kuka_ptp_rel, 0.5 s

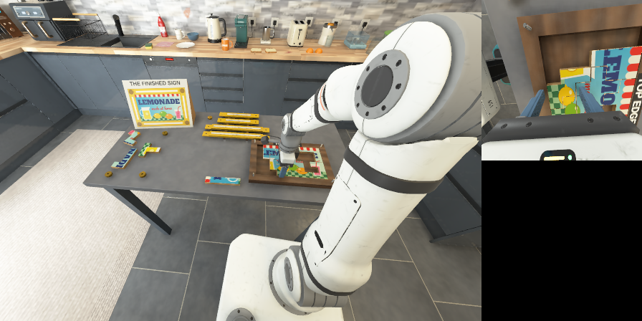R joints -8 10 129 0 41 -85, 435 55 48, 0 0 -100, 100 6 0, 68. Torso joints 448. Base. Head 9 50. Camera 0 162 594, 63 10 -77, 15 -99 0

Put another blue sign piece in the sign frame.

PTP_REL {A1 -11.34, A2 -3.98, A3 -1.14, A4 0.07, A5 5.17, A6 11.29}
GRIP(43.6)
